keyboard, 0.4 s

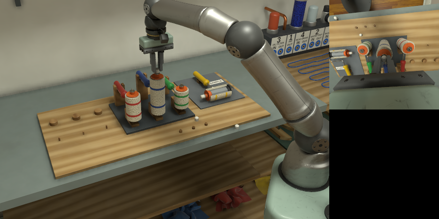R -36 581 1191, 0 100 0, -91 0 -41, 15. Base. Camera 825, -1 54 84, 100 1 0

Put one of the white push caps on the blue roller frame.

> a1 f1 w1 z10
